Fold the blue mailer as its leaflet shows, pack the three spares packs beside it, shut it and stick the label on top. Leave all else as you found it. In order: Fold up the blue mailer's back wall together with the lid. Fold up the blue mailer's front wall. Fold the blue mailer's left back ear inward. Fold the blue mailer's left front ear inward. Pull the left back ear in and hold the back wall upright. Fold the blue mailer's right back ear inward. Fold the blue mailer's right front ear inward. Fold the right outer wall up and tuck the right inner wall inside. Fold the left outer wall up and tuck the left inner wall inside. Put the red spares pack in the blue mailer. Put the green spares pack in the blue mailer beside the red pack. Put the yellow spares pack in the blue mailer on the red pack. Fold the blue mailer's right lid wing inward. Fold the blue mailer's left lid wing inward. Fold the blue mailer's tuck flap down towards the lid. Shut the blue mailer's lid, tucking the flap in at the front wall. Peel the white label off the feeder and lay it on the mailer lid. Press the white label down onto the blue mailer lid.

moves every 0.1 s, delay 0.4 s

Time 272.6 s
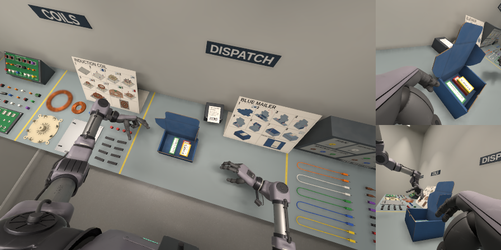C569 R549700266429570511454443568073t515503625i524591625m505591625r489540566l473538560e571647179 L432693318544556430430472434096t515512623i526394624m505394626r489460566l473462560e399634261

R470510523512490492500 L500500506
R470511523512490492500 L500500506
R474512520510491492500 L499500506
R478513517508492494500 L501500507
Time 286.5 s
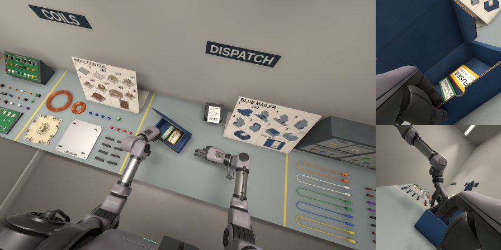C569 R522710287445581520424441528072t515503625i524590626m505590625r489540566l473538560e546652204 L455715317506599509441511420000t515462625i521447626m505447626r489460566l473463560e426651217

Lr500500497l500500498
Lt503480492l500500498
R499501501 L500499501r500500497l500500498
hold
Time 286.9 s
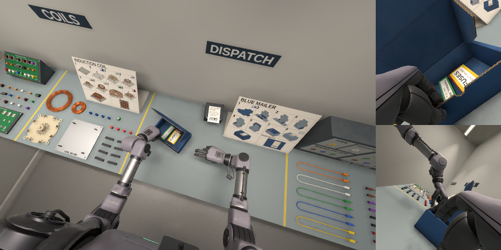C569 R522710287445581520424441528072t515503625i524590626m505590625r489540566l473538560e546652204 L455715317506599509441511420000t515461624i521448626m505448625r489459562l473463556e426651217

Lr500499497l500499498
hold
hold
L503500493500496500500r500499498l500499498
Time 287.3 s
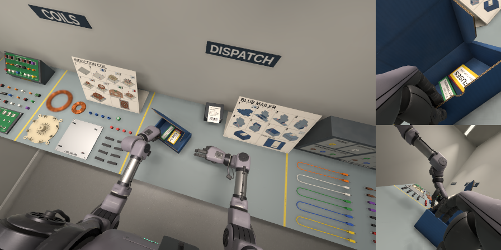C569 R522710287445581520424441528072t515503625i524590626m505590625r489540566l473538560e546652205 L455715317506599509441511420000t515461624i521448626m505448625r489459559l473463554e426651217

L507500485500492500500
L510500480500490500500
L511500481500490500500
L510500483500490500500r500499500l500499500
